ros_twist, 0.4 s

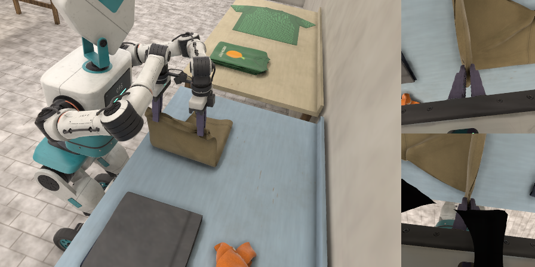R 300 -11 955, 0 0 -100, -6 -100 0, 6. L 477 -21 954, 14 -1 -99, 5 100 -1, 10. Base. Camera 589 -835 1668, -10 74 -66, 96 24 12

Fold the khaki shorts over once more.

right_twist: {linear: {x: 0.007, y: 0.088, z: -0.024}, angular: {x: -0.04, y: 0.06, z: 0.00}}
right_gripper: {position: 0.004}
left_twist: {linear: {x: 0.008, y: 0.092, z: -0.024}, angular: {x: -0.15, y: 0.00, z: 0.00}}
left_gripper: {position: 0.007}
cmd_vel: {linear: {x: 0.000, y: 0.000}, angular: {z: 0.000}}
